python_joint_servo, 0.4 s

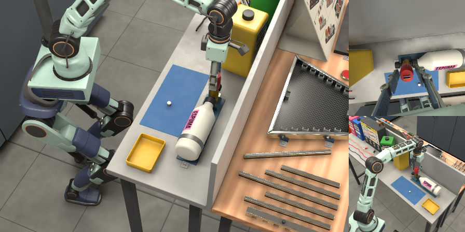R joints -5 33 -36 67 18 85 162, 563 -158 146, -1 -1 -100, -17 -99 2, 52. Torso joints 242. Base. Camera 515 -1156 1278, -5 59 -80, 100 8 -1
arm.servo_j([-0.095, 0.573, -0.635, 1.178, 0.312, 1.491, 2.822])
arm.gripper.move(0.052)
torso.move(0.242)
base.move(0.000, 0.000, 0.000)

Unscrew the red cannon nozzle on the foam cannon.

arm.servo_j([-0.099, 0.570, -0.637, 1.183, 0.310, 1.487, 2.828])
arm.gripper.move(0.012)
